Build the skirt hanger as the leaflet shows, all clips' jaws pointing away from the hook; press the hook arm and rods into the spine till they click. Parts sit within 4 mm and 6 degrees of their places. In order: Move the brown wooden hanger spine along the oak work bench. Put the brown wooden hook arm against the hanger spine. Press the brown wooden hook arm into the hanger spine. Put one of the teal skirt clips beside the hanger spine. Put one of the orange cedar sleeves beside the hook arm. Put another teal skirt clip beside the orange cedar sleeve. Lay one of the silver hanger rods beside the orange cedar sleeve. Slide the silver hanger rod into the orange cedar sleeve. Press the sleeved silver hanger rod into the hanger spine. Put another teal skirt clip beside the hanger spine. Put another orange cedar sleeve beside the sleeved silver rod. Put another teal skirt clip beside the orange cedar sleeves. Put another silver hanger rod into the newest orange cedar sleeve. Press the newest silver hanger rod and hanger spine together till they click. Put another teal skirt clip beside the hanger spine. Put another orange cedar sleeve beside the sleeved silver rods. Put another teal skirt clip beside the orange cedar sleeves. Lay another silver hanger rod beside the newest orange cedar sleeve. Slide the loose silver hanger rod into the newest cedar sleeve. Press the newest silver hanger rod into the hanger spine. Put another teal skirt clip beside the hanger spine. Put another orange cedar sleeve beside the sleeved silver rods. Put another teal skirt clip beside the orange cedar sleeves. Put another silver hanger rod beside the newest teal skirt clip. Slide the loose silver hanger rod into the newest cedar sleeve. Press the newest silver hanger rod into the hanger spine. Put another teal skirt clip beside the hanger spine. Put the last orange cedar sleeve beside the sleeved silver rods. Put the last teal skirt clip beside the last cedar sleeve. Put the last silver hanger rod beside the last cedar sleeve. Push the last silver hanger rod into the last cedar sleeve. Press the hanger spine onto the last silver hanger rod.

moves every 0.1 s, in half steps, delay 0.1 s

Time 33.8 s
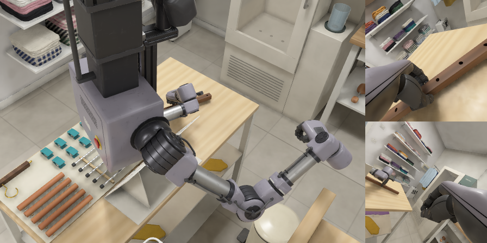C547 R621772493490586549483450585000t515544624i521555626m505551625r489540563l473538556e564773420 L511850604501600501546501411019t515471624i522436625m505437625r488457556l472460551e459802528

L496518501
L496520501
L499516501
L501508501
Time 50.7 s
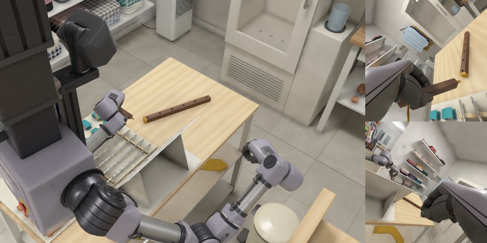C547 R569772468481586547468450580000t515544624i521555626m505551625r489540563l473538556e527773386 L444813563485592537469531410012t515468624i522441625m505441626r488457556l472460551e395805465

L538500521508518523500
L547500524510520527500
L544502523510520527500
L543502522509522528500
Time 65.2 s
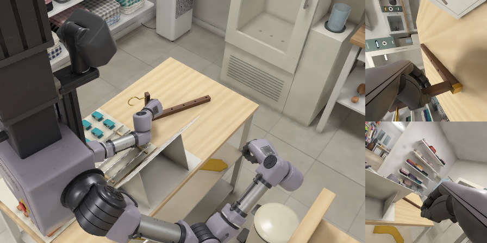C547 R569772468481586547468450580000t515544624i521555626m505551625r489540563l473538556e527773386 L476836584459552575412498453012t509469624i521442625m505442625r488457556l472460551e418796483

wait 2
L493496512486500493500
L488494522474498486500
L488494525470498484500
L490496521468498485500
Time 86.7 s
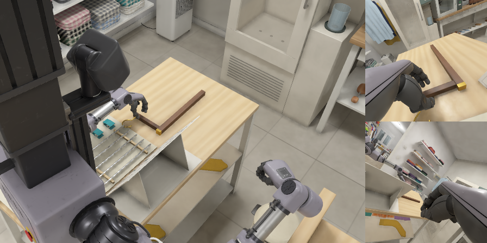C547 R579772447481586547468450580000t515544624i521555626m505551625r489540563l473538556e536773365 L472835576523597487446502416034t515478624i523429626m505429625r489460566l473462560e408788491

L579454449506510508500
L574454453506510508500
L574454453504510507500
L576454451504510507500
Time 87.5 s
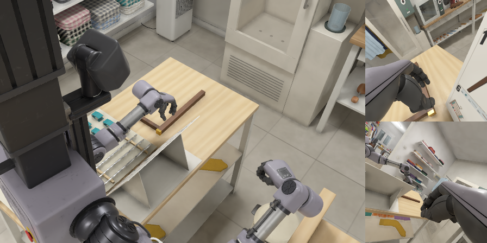C547 R579772447481587547468450580000t515544624i521555626m505551625r489540563l473538556e536773365 L500818558512599492437502422034t515478624i523429626m505429625r489460566l473462560e430788481

hold
hold
hold
B499506502
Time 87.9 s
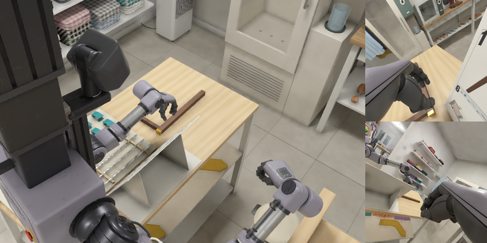C547 R579772447481586547468450580000t515544624i521555626m505551625r489540563l473538556e536773365 L500818558512599492437502423034t515478624i523429626m505429625r489460566l473462560e430787481

B498517506
B498530510
B497541514
B495550517
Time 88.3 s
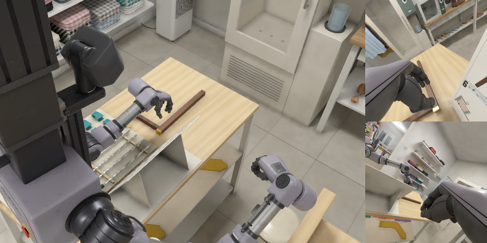C547 R573772453481587546467450580000t515544624i521554626m505551625r489540563l473538556e532773371 L493818563512599492438502422034t515478624i523429626m505429625r489460566l473462560e424787485

B494556519
B494559520
B493562521
B493562521
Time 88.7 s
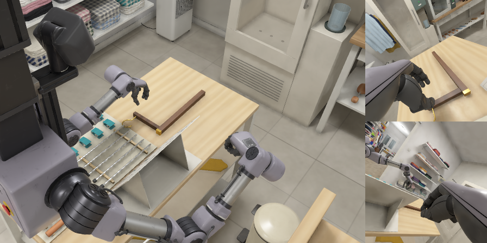C547 R551772479478587545462450578000t515544624i521554626m505551625r489540563l473538556e515773394 L464818584513599493442502418034t515478624i523429626m505429625r489460566l473462560e400787501

B494559520
B495555519
B495547516
B496539513
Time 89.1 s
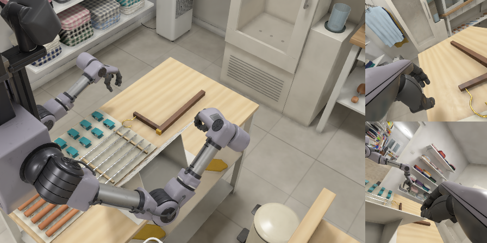C547 R525772504475586544458450575000t515544624i521555626m505551625r489540563l473538556e495773417 L432818604513599494448502415034t515478624i523429626m505429625r489460566l473462560e374787517

B497528509
B499516506
hold
hold
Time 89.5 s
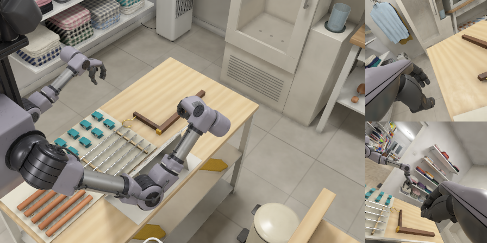C547 R512772517474586543455450574000t515544624i521555626m505551625r489540563l473538556e484773429 L416818613513599494450502413034t515478624i523429626m505429625r489460566l473462560e360787525

hold
hold
hold
hold
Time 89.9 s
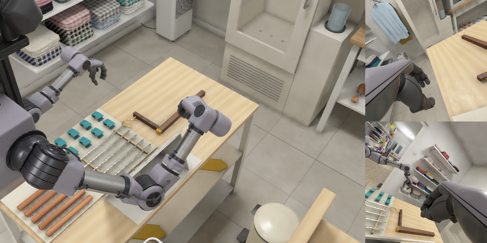C547 R513772516474586543455450574000t515544624i521555626m505551625r489540563l473538556e484773428 L417818612513599494450502413034t515478624i523429626m505429625r489460566l473462560e360787524

hold
hold
hold
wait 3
R507502545490512498500 L516500493501502502500t500498500i500503500m500501501
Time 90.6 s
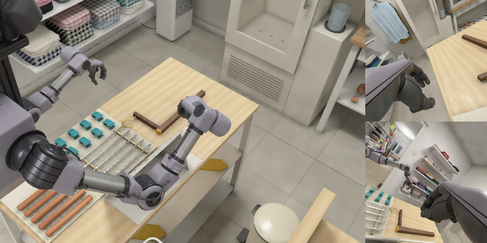C547 R513772516474586543455450574000t515544624i521554626m505551625r489540563l473538556e484773428 L417818612513599494450502413034t515478624i523429626m505429625r489460566l473462560e360787525

R514502590480524496500 L535500484502504504500t500495500i499506500m500504501
R518500608478528495500 L542496486502504504500i499506500
R519502605478530495500 L540500482502504504500t500495500i499506500m500506500
R516504604478530495500 L538502478502504505500t500496500i499507499m500506499
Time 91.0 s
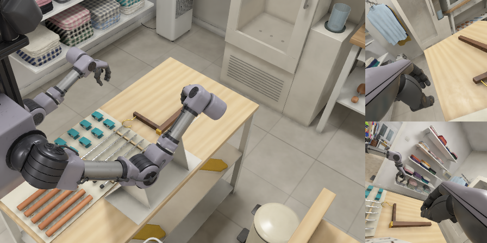C547 R516773534482592534468461586000t515544624i521554626m505551625r489540563l473538556e480770446 L424818610511599495448501415025t515473624i522435626m505432626r489460566l473462560e365786523

R512504604477530493500 L539500480502504505500t500496500i499507499m500506499
R505512599476528491500 L541500484503504503500t500496500i499506500m500506500
R496528588477528493500 L540500482503506503500t500496500i500504500m500505500
R475552562479528492500 L537500481502506504500t500496500i500504500m500505500
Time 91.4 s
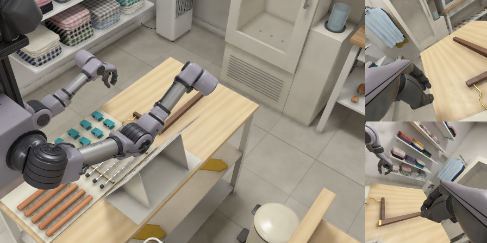C547 R518776555491597521486478597000t515544624i521554626m505551625r489540563l473538556e472756468 L432818606507600497445501416013t515469624i521442625m505439625r489460566l473462560e373784520

R456572539479526492500 L539500480502504504500t500496500i499506500m500505500
R446584516484522494500 L537500481502504504500t500495500m500505500
R441588500487520495500 L541502479502504504500t500495500m500505500
R445590494487516495500 L540500482502504505500t500495500m500505500
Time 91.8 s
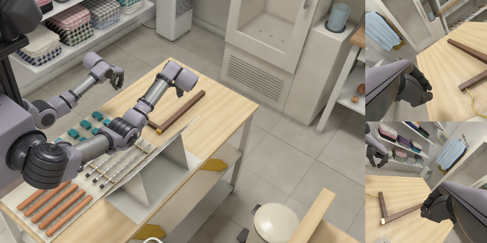C547 R509792561497600508504492600000t515544624i521554626m505551625r489540563l473538556e460758476 L441818601504600498442501418002t515464624i521448626m505445625r489460566l473462560e379782517

R450590496488514497500 L538500483502504504500t500495500
R464596499493510499500 L540498482503504503500t500495500
R482592499497506499500 L536500484503504503500t501491497i500505498m500504498r500500499l500500499
R495562498497502499500 L525500487t502481492i499511496m500509495r500500497l500500497
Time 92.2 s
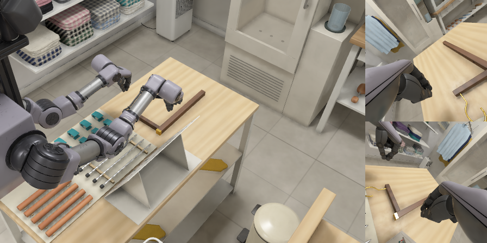C547 R500812560499600501513499599000t515544624i521554626m505551625r489540563l473538556e448769475 L449818598501600500440500420000t515459625i521448626m505449626r489460566l473462560e385778515

R498518501 L507500497t501489495i499507497m500505497
L501500502500500500500t501497499i500503499m500501500r500500497
Lr500500497l500500498
Lt501498499i500502499l500500498
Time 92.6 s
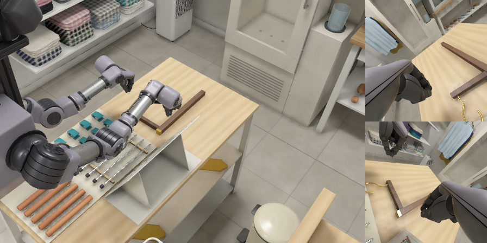C547 R499817560500600500513500599000t515544624i521554626m505551625r489540563l473538556e448770474 L451818597500600500439500421000t515458624i521449626m505451625r489460562l473462557e387777515

Lt500497499r500499498
Ll500499499
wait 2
R500502500
R500508500e499510498 L500508500e500508500
R500522500e499524498 L500522500e500522500
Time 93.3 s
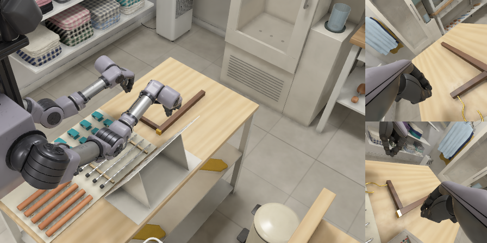C547 R499817560500600500513500599000t515544624i521554626m505551625r489540563l473538556e448770474 L451818597500600500439500421000t515459624i521448625m505451625r488459560l473462555e387777515

R499536498e500538500 L500536500e500536500
R499548498e500544500 L500546500e500542500
R500552500e500542500 L500550500t501496499i500503499e500542500
R500548500e500540500 L500548500e500542500
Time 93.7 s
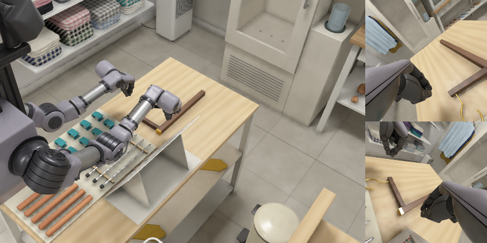C547 R499825560500600500513500599000t515544624i521554626m505551625r489540563l473538556e447777474 L452826597500600500439500421000t515459624i521448625m505451625r488459560l473462555e387784515

R500540500e500542500 L498542501e500542500
R500540500e500542500 L500542500e500542500
R500540500e500540500 L500540500e500540500
R501540502e500540500 L500540500e500540500
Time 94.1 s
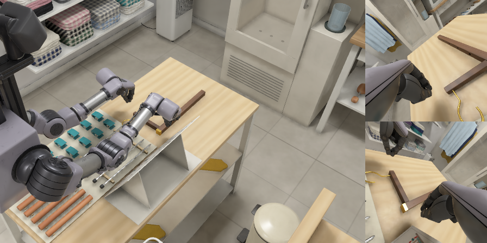C547 R499835560500600500513500599000t515544624i521554626m505551625r489540563l473538556e448786474 L451836597500600500439500421000t515459624i521448625m505451625r488459560l473462555e386793515

R500542500e500542500 L500542500e500542500
R500534500e500540500 L499534498e502540499
R500522500e498536501 L500522500t500497499e502534499
L500508500
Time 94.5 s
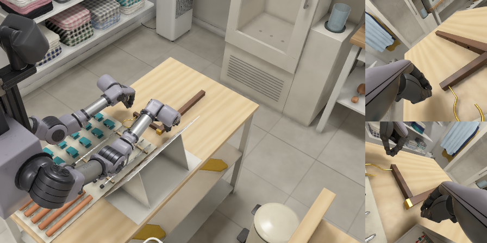C547 R499844560500600500513500599000t515544624i521554626m505551625r489540563l473538556e448795474 L451844597500600500439500421000t515459624i521448625m505451625r488459560l473462555e387802515

hold
hold
R500504500
Lt501496499
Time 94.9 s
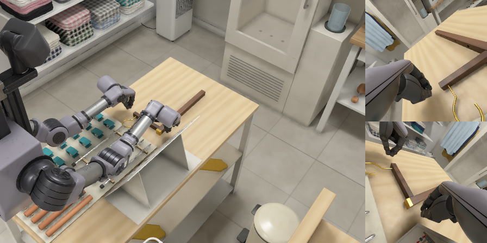C547 R499844560500600500513500599000t515544624i521554626m505551625r489540563l473538556e447797474 L451845597500600500439500421000t515459624i521448625m505451625r488459560l473462555e387804515

hold
hold
hold
Lt500497499
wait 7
Lt501496499
hold
hold
hold
hold
hold
hold
Lt500497498
R500506500 L500506500
R499516498 L502518499t500497499
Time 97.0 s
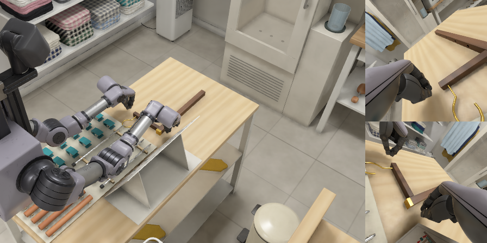C547 R499845560500600500513500599000t515544624i521554626m505551625r489540563l473538556e448797474 L451845597500600500439500421000t515459624i521448625m505451625r488459560l473462555e387804515

R499524498 L501526497
R499528498 L499528498501500502500
R499526498 L501524497
R500524500 L503522497
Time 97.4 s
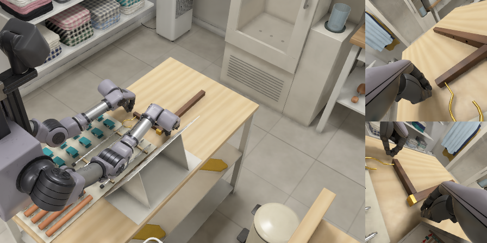C547 R499850560500600500513500599000t515544624i521554626m505551625r489540563l473538556e448798474 L451851596500600500439500421000t515459624i521449625m505451625r488459560l473462555e386804514

R496520502 L506516495
R495510504 L506508495
R494504505 L508500494
R494500505 L508500494
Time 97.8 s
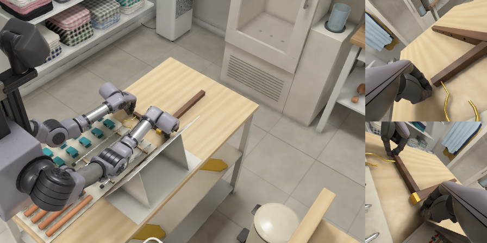C547 R498854560500600500513500599000t515544624i521554626m505551625r489540563l473538556e448798474 L453853595500600500439500421000t515459624i521449625m505451625r488459560l473462555e387804514

R494500505 L506500495t501496499
hold
hold
R500498500 Lt500497499
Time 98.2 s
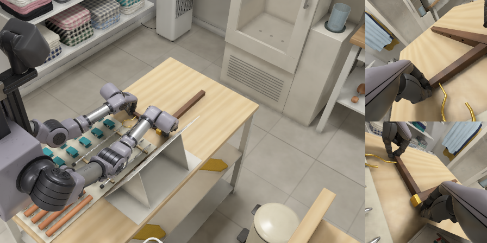C547 R497854561500600500513500599000t515544624i521554626m505551625r489540563l473538556e447797474 L454853595500600500439500421000t515459624i521449625m505451625r488459560l473462555e387804513

hold
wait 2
R495500504 L506500495
R491500509 L513500490
R489500509 L517500488
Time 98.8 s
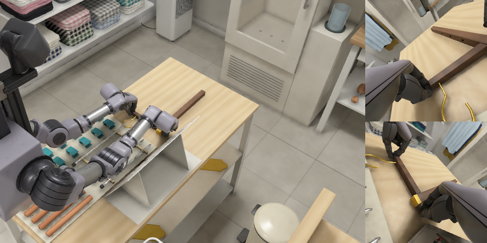C547 R497853561500600500513500599000t515544624i521554626m505551625r489540563l473538556e447797475 L454853594500600500439500421000t515459624i521449625m505451625r488459560l473462555e388804513

R483500512t500505498r500500499 L518500485
R480500514t501505498 L521500484
R476500515t501506498 L524500480
R474500516r500501499l500500499 L525500478
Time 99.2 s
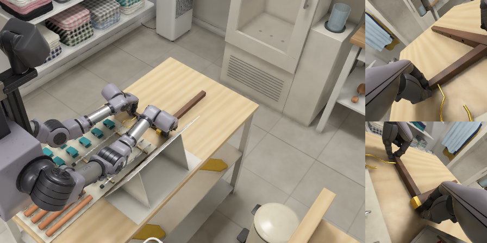C547 R497854562501600500514500599000t514541625i521549624m505550625r489540562l473538556e447797475 L455853594499600501440500420000t515459624i521449625m505451625r488459560l473462555e388803513

R472498517i500505501 L525500478
R472498517501498502500t501507498
Ri501507502r500500499
hold
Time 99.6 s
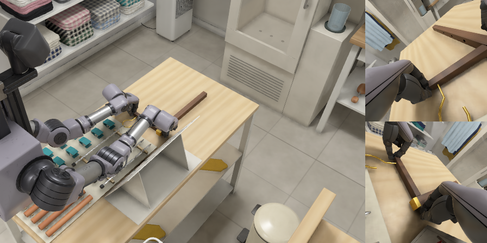C547 R497853562501600500514500599000t513539625i520545622m505549625r488541561l473538555e446797475 L456853594499600501441500420000t515459624i521449625m505451625r488459560l473462555e389803513

Rt502508497i501510503 Li500501499
Rt502508497
R475508509t502507497 L517502479
R482508504 L509500487i500502500
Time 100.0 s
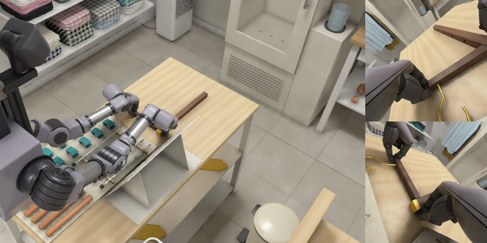C547 R497852563501600500514500599000t512538625i520544621m505549625r488541560l473538555e446797475 L456853594499600501441500420000t515459624i521449625m505451625r488459560l473462555e389803513

R488508499t502507498i501512504 L501502493
R497510493 L494502501
R504510489 L487502506
R509510487 L481500511
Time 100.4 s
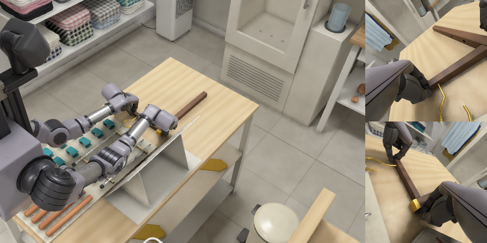C547 R497852562500600501513499599000t513539624i521548622m505549625r488541560l473538555e446797475 L455853594500600500440500420000t515459624i521448626m505451625r488459560l473462555e388804513

R512508488t501504499 L478500514
R508502494i500501500 L489500509
Ri500499500 L497500503
hold
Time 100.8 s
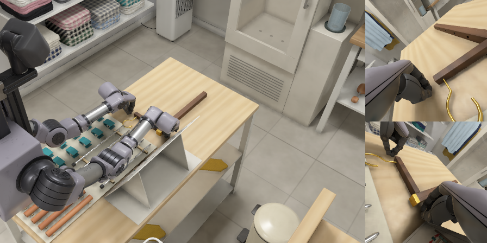C547 R499854560500600500513500599000t514541624i521555625m505550625r488541560l473538555e448798474 L452854596500600500439500421000t515459624i521448626m505451625r488459560l473462555e386805514

Rt500504499i500499500 L498500501
Ri500499500
Ri500499500
R502498499 L500498500
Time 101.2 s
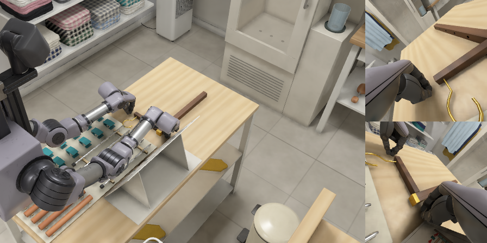C547 R499854560500600500513500599000t514541624i521554625m505550625r488541560l473538555e448798474 L452853596500600500439500421000t515459624i521448626m505451625r488459560l473462555e386805514

R500490500i500499500e499492498 L500490500t501496499i500503499e501488502
R500476500i500499500e499478498 L500476500e501474502
R500462500e499466498 L503462501e501462502
R500450500i500499500e497462499 L502450499e502458499
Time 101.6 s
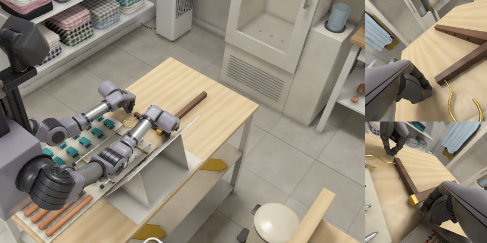C547 R499851560500600500513500599000t514541624i521553625m505550625r488541560l473538555e448795474 L452851596500600500439500421000t515459624i521449626m505451625r488459560l473462555e386802515

R500448500e498460501 L500448500e500458500
R500456500e500460500 L500456500e501458502
R500464500e500462500 L500464500e501460502
R500464500i500499499e500462500 L500464500e500460500
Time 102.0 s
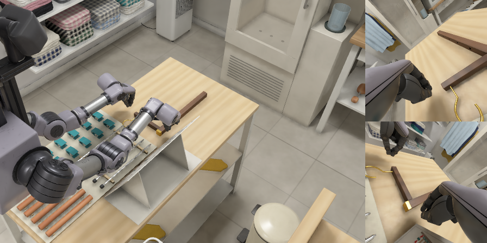C547 R499840560500600500513500599000t514541624i521553625m505550625r488541560l473538555e447787474 L452840596500600500439500421000t515459624i521449626m505451625r488459560l473462555e386793514

R500462500e500460500 L499462498e500460500
R500460500e500460500 L500460500t500497499e500458500
R500460500i500499500e500460500 L500460500e501458502
R500464500e500460500 L500464500e499458503
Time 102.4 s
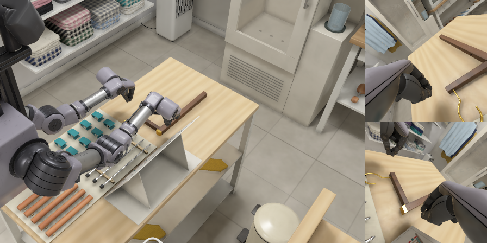C547 R499832560500600500513500599000t514541624i521553624m505550625r488541560l473538555e447778474 L452832596500600500439500421000t515459624i521449626m505451625r488459560l473462555e386784514

R500476500e502462499 L498476501e498462501
R500488500t500504499 Lt501496499
L500498500
hold
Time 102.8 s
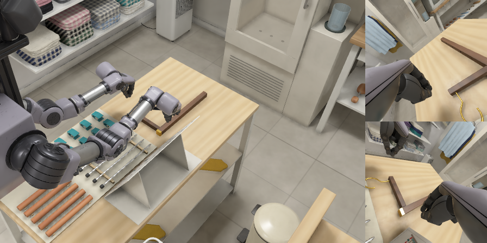C547 R499826560500600500513500599000t513541624i521553625m505550625r488541560l473538555e448770474 L452826596500600500439500421000t515459624i521449626m505451625r488459560l473462555e386777515

hold
hold
Lt500497499
hold
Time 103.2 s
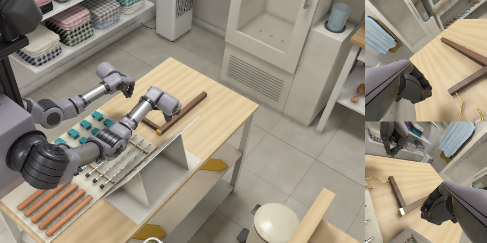C547 R499826560500600500513500599000t513541624i521553625m505550625r488541560l473538555e448771474 L452826596500600500439500421000t515459624i521449626m505451625r488459560l473462555e386777515

hold
Rt499505499
R500488500 L496494500t500498499i500501500m500500499r500500501
R502448499 L481478497500494500500t500508500i501491501m500489501r500501502l500500502
R504412500t500504499 L466470498500486500500t500522501i502480501m500478502r500501505l500501504
R512400501503496501500 L454480495500482500500t501526501i503469500m500468501r500501505l500501504
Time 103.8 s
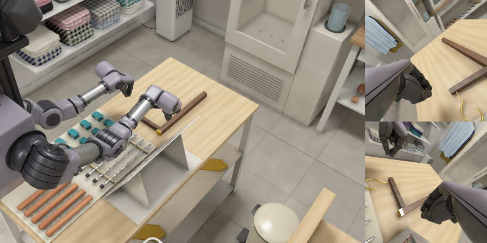C547 R499821560500600500513500599000t513542624i521553625m505551625r488541560l473538555e447771474 L450824596500600500441500419000t515460624i521447626m505449625r489459561l473462555e385779513

R522400501505494502500 L445492494500478500500t500524500i502479499l500501503
R538408502508490503500 L440500494501476502500i501486498
R550412504510486502500 L441500496501476502500m500495499
R557412505512484503500 L441500496500476500500
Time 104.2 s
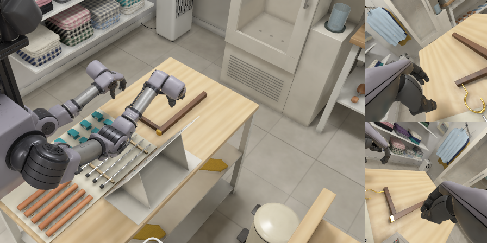C547 R504800560499600504509496600000t513542625i521553625m505551625r488541560l473538555e452766475 L438821595500600501454501411053t515487625i523420626m505418626r489460566l473463559e381785508

R555416499514482502500 L441500496500476500500
R549422482517480503500 L443500495501478502500
R540430462520476504500 L440500494501478502500
R523452439520474506500 L442502493500478500500
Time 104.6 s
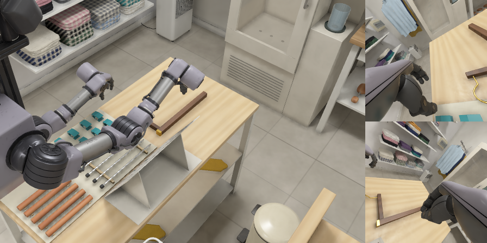C547 R516781560496599514495485599000t513542625i521553625m505551625r488541560l473538555e466754474 L425821594500600502471502404058t515490624i524417625m505417625r489460566l473463559e375790504

R505470419522472505500 L438502495501476502500
R490488406522472505500 L438502495501476502500
R485498399520472506500 L441500496501476502500
R484500397520472506500 L443500495500476500500
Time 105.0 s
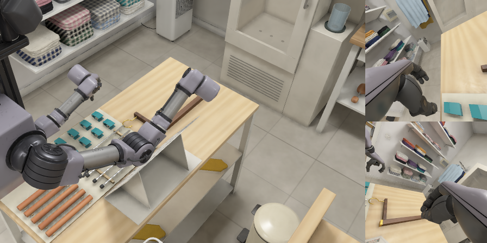C547 R518773544489595529476469592000t513542625i521553625m505551625r488541560l473538555e475763460 L412821593500600502489502401058t515490624i524417625m505417625r489460566l473463559e369795500

R484500396523472507500 L441500496500476500500
R482500396521472508500 L440500494501478502500
R483500409519474507500m500498499 L447500495501480502500
R490500448511484504500 L471500498
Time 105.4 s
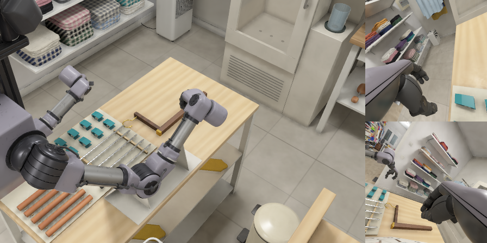C547 R514772522479589540459454579000t513542625i521553625m505551625r488541560l473538555e482773436 L399821591499600502506502400058t515490624i524417625m505417625r489460566l473463559e362798498

hold
hold
hold
hold
